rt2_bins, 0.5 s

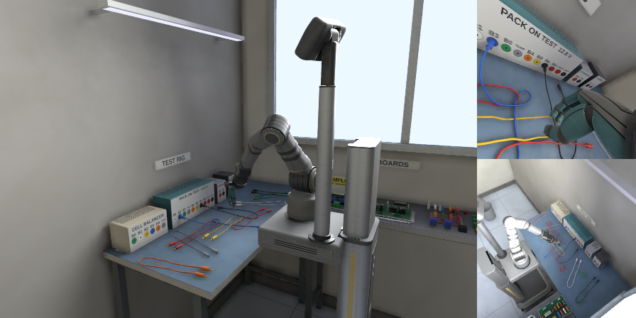R 412 -20 98, -2 7 -100, 78 -62 -5, 16, tips 13 27 104, 17 55 105, 3 56 105. Base. Camera -322 1138 625, 50 -84 -22, -86 -51 -2

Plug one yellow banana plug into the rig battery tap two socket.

0 125 191 125 122 128 194 196 127 121 130 128 130 129 128 128 129 128 128 128
